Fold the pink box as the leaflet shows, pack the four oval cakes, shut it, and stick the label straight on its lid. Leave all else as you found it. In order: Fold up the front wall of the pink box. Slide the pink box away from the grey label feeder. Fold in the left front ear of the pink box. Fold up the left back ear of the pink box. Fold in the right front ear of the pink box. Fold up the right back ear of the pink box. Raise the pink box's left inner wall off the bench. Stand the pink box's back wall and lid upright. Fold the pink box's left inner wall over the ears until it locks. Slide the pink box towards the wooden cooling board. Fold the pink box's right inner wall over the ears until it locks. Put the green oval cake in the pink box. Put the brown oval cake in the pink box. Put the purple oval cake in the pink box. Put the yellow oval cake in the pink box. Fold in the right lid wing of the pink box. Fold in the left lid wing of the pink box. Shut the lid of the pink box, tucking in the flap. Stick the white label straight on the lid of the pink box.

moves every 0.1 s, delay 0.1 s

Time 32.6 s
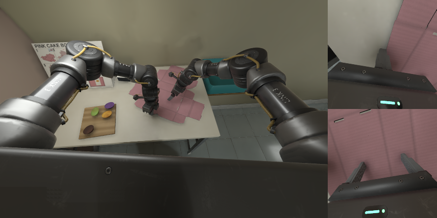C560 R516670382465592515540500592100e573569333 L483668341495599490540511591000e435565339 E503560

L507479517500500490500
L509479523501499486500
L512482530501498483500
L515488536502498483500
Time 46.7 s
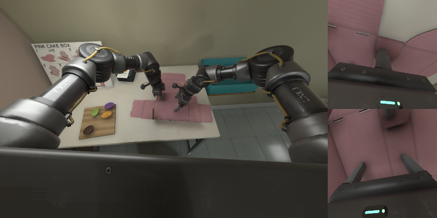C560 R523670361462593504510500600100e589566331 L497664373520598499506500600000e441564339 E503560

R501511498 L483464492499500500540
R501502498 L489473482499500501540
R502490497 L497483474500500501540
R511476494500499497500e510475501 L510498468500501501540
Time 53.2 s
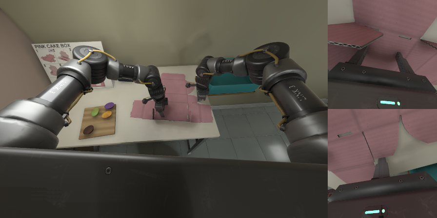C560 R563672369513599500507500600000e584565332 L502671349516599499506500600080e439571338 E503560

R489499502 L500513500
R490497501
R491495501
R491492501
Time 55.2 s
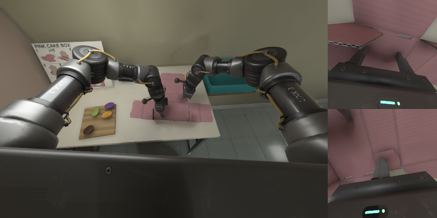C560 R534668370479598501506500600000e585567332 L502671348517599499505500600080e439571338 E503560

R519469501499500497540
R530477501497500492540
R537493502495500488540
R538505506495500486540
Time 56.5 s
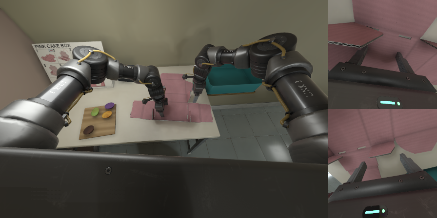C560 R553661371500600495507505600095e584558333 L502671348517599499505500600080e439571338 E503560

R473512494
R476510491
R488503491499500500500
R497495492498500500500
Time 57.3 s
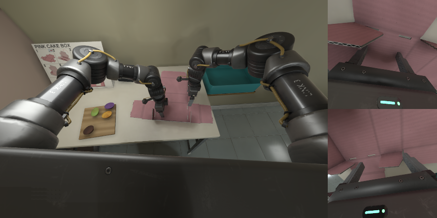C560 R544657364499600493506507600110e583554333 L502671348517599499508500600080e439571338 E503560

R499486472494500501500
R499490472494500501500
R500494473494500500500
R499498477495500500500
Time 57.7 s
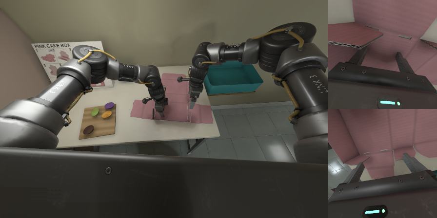C560 R543651352499599486506514599110e588551333 L502671348517599499508500600080e439571338 E503560

R499502482
R498507489504502500500
R498509494510503499500
R499508497509502499500
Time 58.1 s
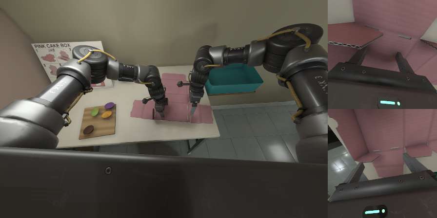C560 R543652345499599488508512599110e592553332 L502671348517599499508500600080e439571338 E503560

R500507500505501500500
R500507503e500501500
R500508505501501500486
R501509506
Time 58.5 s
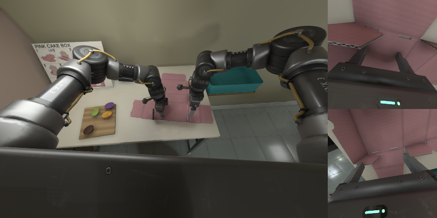C560 R543653344499600494509506599110e593553332 L502671348517599499508500600080e439571338 E503560

R501510507503501500477
R501510507505501499500
R501510507505501499475 L499511501
L498496500500500500500
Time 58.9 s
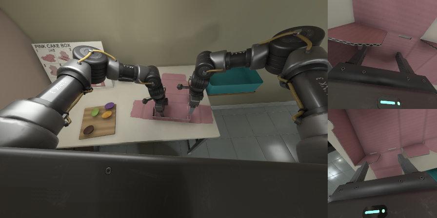C560 R543654346500600498511502599077e592554332 L502671348517599499508500600080e439571338 E503560

R500507503502500500500 L496478499501503501500e494479504
R500506502502500500500 L496460499503513502500e496464506
R501509501 L493453497504524505470e503455506
R501509500 L487457497504530506500
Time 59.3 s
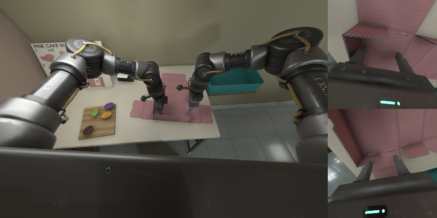C560 R543655346500600499511501599059e593554331 L500660347515599499521498598080e438558339 E503560

L478463500503532506500
L464478504502531506500
L453492506502532507500
L448501506501532507500e475483498
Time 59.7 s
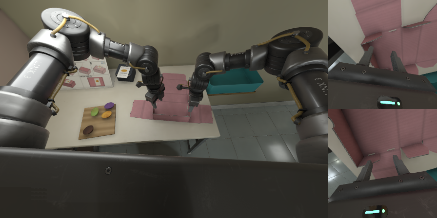C560 R543655346500600499511501599059e592554331 L489646347505600500562497578050e432545339 E503560

L448505507501532506500e475487497
L449510509500532506500e476494497
L451515509499531507500e474510496
L453517509498531507500e472519496
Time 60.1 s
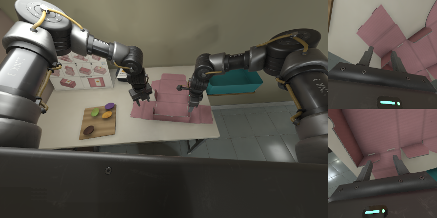C560 R543656346500600499511501599059e592555331 L467650350496600500591503542050e421544338 E503560

L454518508498531507500e474518496
L456517509498528506500e476517495
L458520507498522505500e477519494
L465524507499513503500e477524492
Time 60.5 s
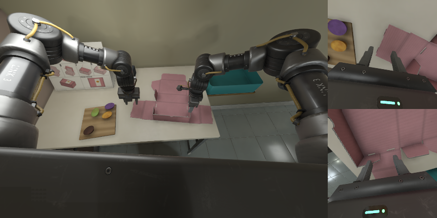C560 R543655346500600499511501599059e593554331 L448657353488599501599512501050e411551336 E503560

L472528505e481526492
L484520503
L495508502
hold
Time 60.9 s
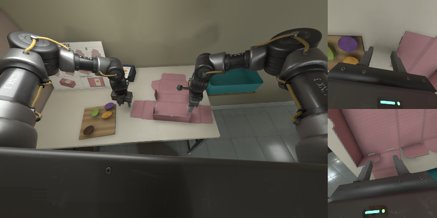C560 R543655346500600499511501599059e593554331 L438665354486599501599514494050e406559333 E503560

hold
hold
hold
L501501500
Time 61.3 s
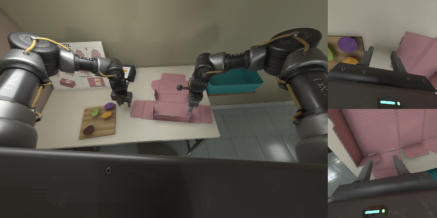C560 R543655346500600499511501599059e592554331 L438665354486599501599514494050e405559333 E503560

hold
hold
hold
L502509504500501500500
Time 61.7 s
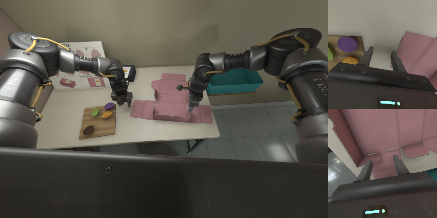C560 R543655346500600499511501599059e592554331 L438666354486599501599514494050e405559333 E503560

L504516506500502500500
L503516505499502500500
L502511503
L506506501
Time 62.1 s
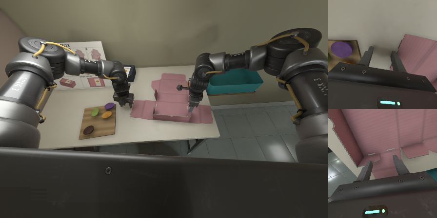C560 R543655346500600499511501599059e592554331 L439671355486599501599514492050e408563334 E503560

L511504500
L512502499
L511501500
R501509501 L507499500
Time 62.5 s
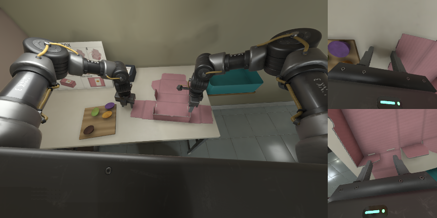C560 R543655346500600499511501599059e593554331 L441671355485599501599515492049e410563334 E503560

L507497500
L506493500
L506488500
L509480500
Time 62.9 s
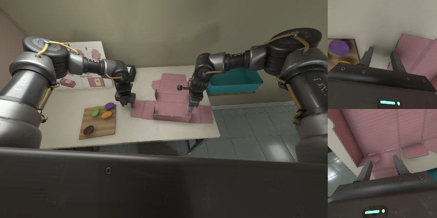C560 R543655346500600499511501599059e593554331 L442668355485599501598515492049e410561335 E503560

L512474500501500498500
L516473500504501494500
L519476500508501490500
L522481500511501488500e480488493
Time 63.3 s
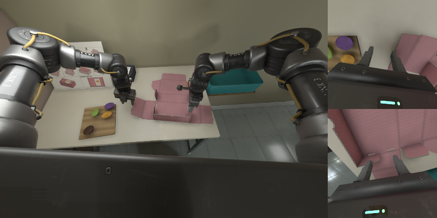C560 R543655346500600499511501599059e592554331 L447657355491599507599509492050e405554334 E503560

L523486501514501489500
L523493502515501490500
L520501503516500492500
L515510505517499495500
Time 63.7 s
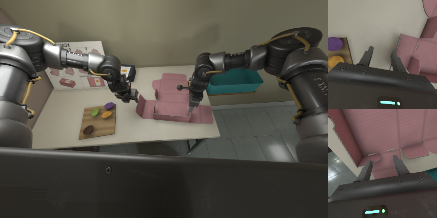C560 R543655346500600499511501599059e592554331 L455654356504596529600498491050e400554332 E503560

L512512506517499496500
L518496506517499494500
L525479506515499490510
L531479504509499486500
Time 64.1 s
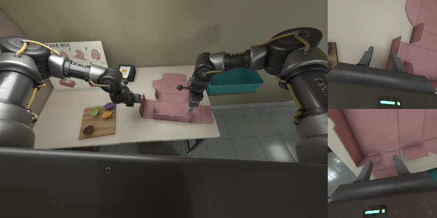C560 R543655346500600499511501599059e592554331 L463652357512585551599491492050e400560331 E503560

L531490501502500483528
L527501499499500481500e476520485
L523508499498500480503e474526481
L522512499498500480500e479530481
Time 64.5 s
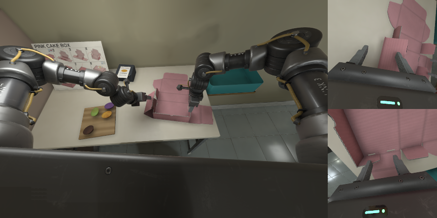C560 R543655346500600499511501599059e592554331 L474651357533579552594466493078e392567326 E503560

L522511500499501482479
L520505500499501489500
L519498500500500495493
L519496499500500499500
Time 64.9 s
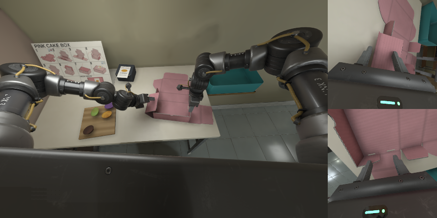C560 R543655346500600499511501599059e593554331 L482652357546572551586450493054e390575322 E503560

L518497499
L512498500
hold
hold
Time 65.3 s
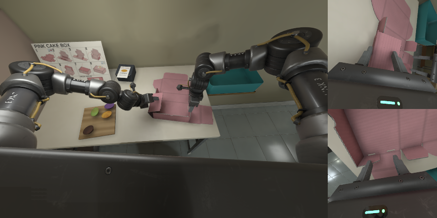C560 R543655346500600499511501599059e592554331 L487651356546572551586450492054e394575325 E503560

hold
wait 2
L500502502
hold
hold
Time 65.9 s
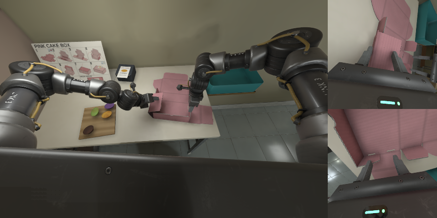C560 R543655346500600499511501599059e592554331 L487651356546572551586450492054e394575325 E503560

hold
L497489501498500504511
L493476500496500508500
L492469500495500509500e515453517
L492469500494498509500
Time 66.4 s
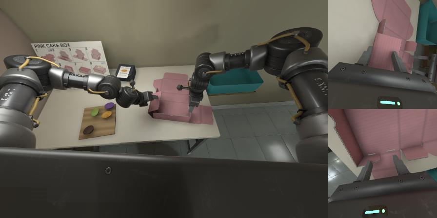C560 R543655346500600499511501599059e593554331 L485644356542577548589455494065e397564329 E503560

L497470500488490503500
R500508501 L505473498481480496500
R500503501 L515480496478475494500
R500496501501500500540 L524489494477473494515
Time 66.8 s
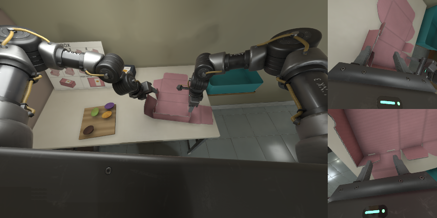C560 R543655346500600499511501599059e592554331 L485633355534586539588457519065e406549334 E503560

R501490502501500500540 L531502492478472495500e544491513
R502485503501501500540 L532513491479472497500e546502512
R502484507500501500540 L534519490480472498500
R503485513500500500531 L534523490480471499500
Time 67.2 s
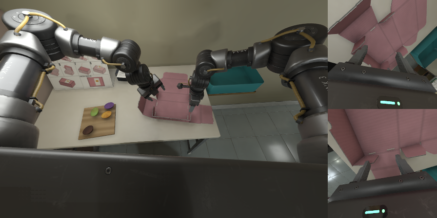C560 R543650346500600499512501599086e593550330 L497634351527594523568465564080e424549338 E503560

R504492518499500500500 L529530492481471500500
R505497522 L523534494481470501500
R506499525 L513537496482470503500
R506500527500500500500 L505538498484472504500
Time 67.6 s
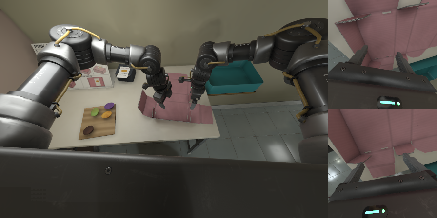C560 R545647355500600498512502599110e592549331 L509647348520598505533488594080e439561339 E503560

R505501526499500500500 L500536499491483502500
R505504525e487501504 L500534499
R504511520 L499532499500499500500e505519496
R503517514500501500500 L499529499e506516496
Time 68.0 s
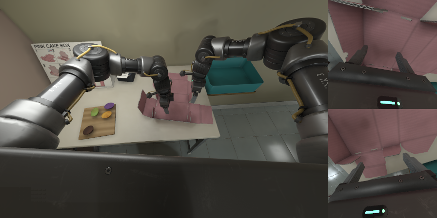C560 R547648365500600497512503599110e587549332 L510662347517598498513500599080e443571337 E503560

R502520507 L500521500
R501521502499500501500 L501513499
R500520500 L500508500
R500519500 L500508500
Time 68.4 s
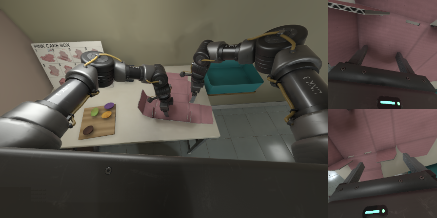C560 R548657368499600495512505599110e584556332 L510670347517599498513500599080e444575335 E503560

R500517500500501500500 L499510500
R500515501 L499514500
R501510501 L499515500
hold
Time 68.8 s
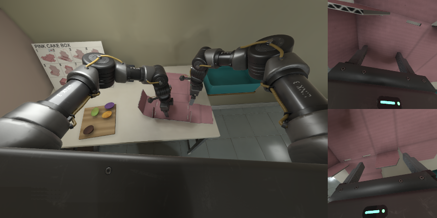C560 R548663369499600495513505599110e582561333 L510671349517598498513500599080e445576337 E503560

R500501503499500500500
R500501503
hold
hold
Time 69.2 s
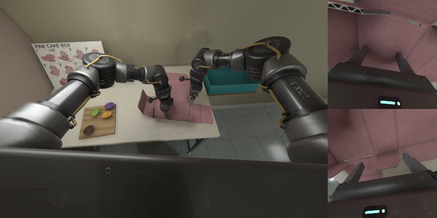C560 R548663369499600495513505599110e582561333 L510671349517599498513500599080e445576337 E503560

hold
R500502503
R500502504
R500502504
hold
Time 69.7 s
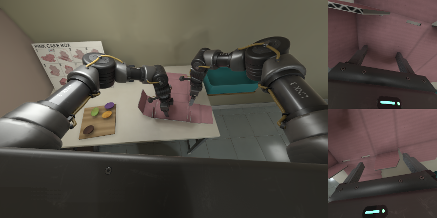C560 R548663369499600495513505599110e581561333 L510671349517599498513500599080e445576337 E503560

hold
R499501497500499500500
R497500493500498500500
R498494492499499500500
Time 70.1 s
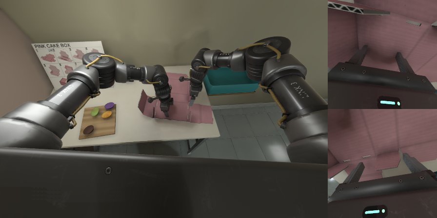C560 R547663367499600495512505599110e583561333 L510671349517599498513500599080e445576337 E503560

R499488493497500500500
R499483489496500500500
R498482483495500501500
R498482477495500501500
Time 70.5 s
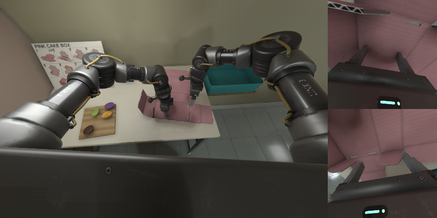C560 R547656363499600493512508599110e586555333 L510671348517599498513500599080e445576336 E503560

R497486471494499501500e512487498
R496492469493499501500
R496497469492500501500
R497503472493500500500
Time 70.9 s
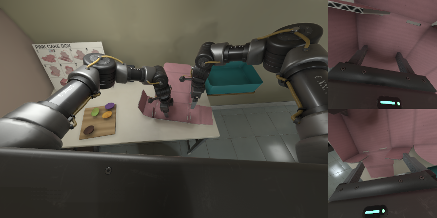C560 R546650352498599488511512599110e592552332 L510671348517599498514500599080e446576337 E503560

R499508476494500500500
R499513483500501500500
R498517490506503499500
R499517495505502500500
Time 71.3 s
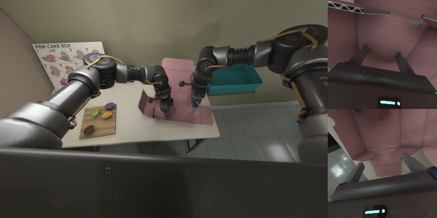C560 R545651346499600495513505599110e595553332 L510671349517599498514500599080e446576337 E503560

R500515497501501500500
R501514500
R501514502495501501486
R501514504495501501500
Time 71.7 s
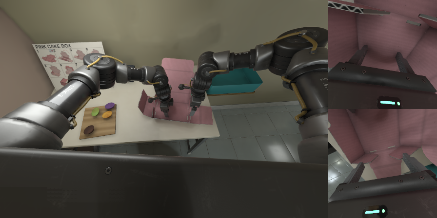C559 R545652346500600500515500599110e596553332 L510671349517599498514500599080e446576337 E503560

R501516504496500500474
R501517504497500500500
R501519504498500501460
R501519502497500501460
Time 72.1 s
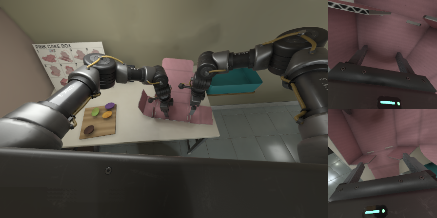C559 R545652348501600504516496599099e595554332 L510671349517599498514500599080e446576337 E503560

R501518500495500501461
hold
R501514501495500501500
hold
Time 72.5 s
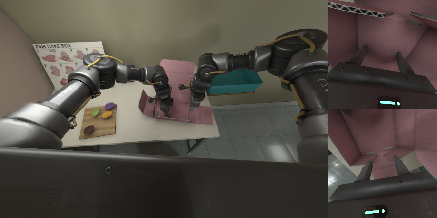C560 R545653347501600504516496599059e595554332 L510671349517599498514500599080e446576337 E503560

R501514502
R501516502
R501518502
R501519502
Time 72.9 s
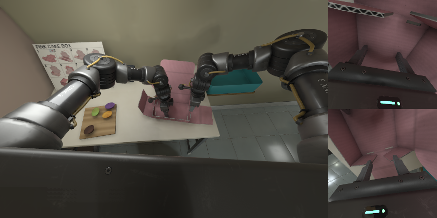C559 R545654348500600504516496599059e595555332 L510671349517599498514500599080e446576337 E503560

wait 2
R501518502496500501460
R501518502496500501460
R501519502496500501460
R501519502496500500467
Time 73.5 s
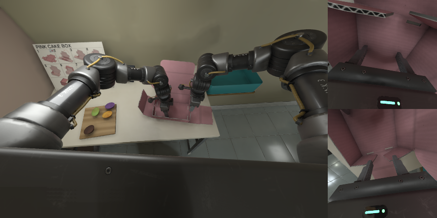C559 R545655347500600503516497599040e595556332 L510671349517599498514500599080e446576337 E503560

R501516502
R501513502
hold
hold
